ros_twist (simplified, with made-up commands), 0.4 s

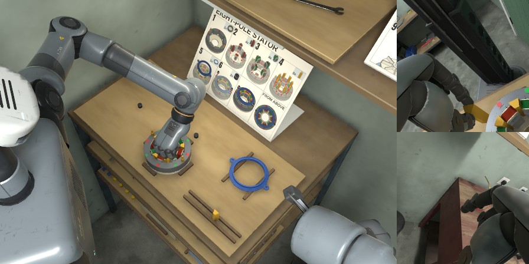R 555 -243 494, 0 0 -100, 100 0 0, 71, tips 17 -13 122, 29 105 124, 6 44 75, -13 40 67. L 354 274 137, 0 -2 -100, 82 57 -1, 1, tips 16 -32 123, 24 -55 124, 6 -45 63, -14 -42 57. Base. Camera 241 -392 1200, 17 55 -82, 95 -31 -1

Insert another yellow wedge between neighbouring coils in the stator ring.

right_twist: {linear: {x: 0.000, y: 0.000, z: 0.000}, angular: {x: 0.00, y: 0.00, z: 0.00}}
right_gripper: {position: 0.071}
right_thumb: {thumb_x: 0.000, thumb_y: 0.000, thumb_z: 0.000}
right_index: {index_x: 0.000, index_y: 0.000, index_z: 0.000}
right_middle: {middle_x: 0.000, middle_y: 0.000, middle_z: 0.000}
right_ring: {ring_x: 0.000, ring_y: 0.000, ring_z: 0.000}
left_twist: {linear: {x: -0.072, y: 0.165, z: -0.018}, angular: {x: -0.01, y: 0.00, z: -1.07}}
left_gripper: {position: 0.000}
left_thumb: {thumb_x: 0.000, thumb_y: 0.000, thumb_z: 0.000}
left_index: {index_x: 0.000, index_y: 0.000, index_z: 0.000}
left_middle: {middle_x: 0.000, middle_y: 0.000, middle_z: 0.000}
left_ring: {ring_x: 0.000, ring_y: 0.000, ring_z: 0.000}
cmd_vel: {linear: {x: 0.000, y: 0.000}, angular: {z: 0.000}}
